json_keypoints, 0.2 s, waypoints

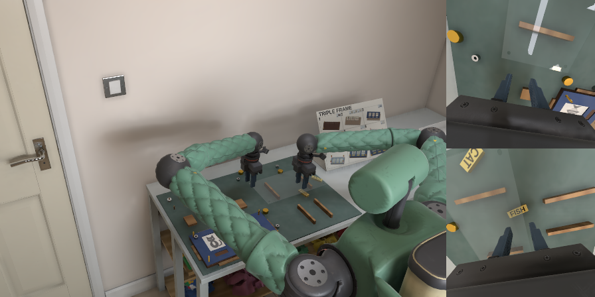R 694 -240 78, 0 0 -100, -100 1 0, 36. L 805 -39 80, 0 0 -100, -100 1 0, 36. Base. Camera -443 774 1188, 75 -40 -53, -47 -88 1
{"right": {"points": [694.5, -240.7, 198.0, 722.3, -240.8, 77.9, 666.1, -240.1, 78.1]}, "left": {"points": [804.6, -39.8, 200.4, 776.7, -39.0, 80.4, 832.9, -39.5, 80.5]}, "base": [0.0, 0.0, 0.000]}

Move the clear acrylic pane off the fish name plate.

{"right": {"points": [717.0, -294.2, 197.1, 745.2, -294.7, 77.1, 689.0, -294.0, 77.0]}, "left": {"points": [779.4, -46.3, 193.6, 751.2, -45.6, 73.6, 807.4, -46.1, 73.5]}, "base": [0.1, 0.0, 0.000]}
